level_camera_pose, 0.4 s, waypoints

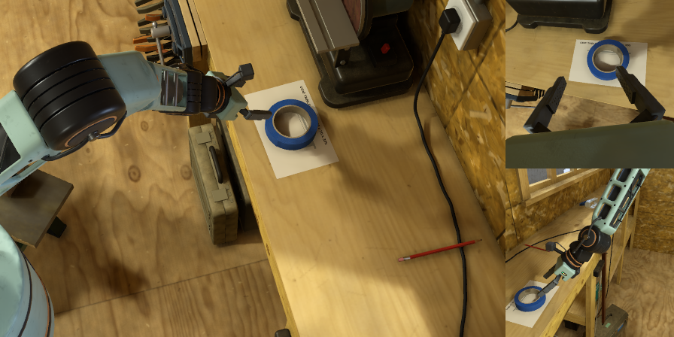R 48 1206 777, 57 71 41, 58 0 -81, 80. Camera 1327, 4 89 46, 100 -4 0
R512801444557571541558500419080

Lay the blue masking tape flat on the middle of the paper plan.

done
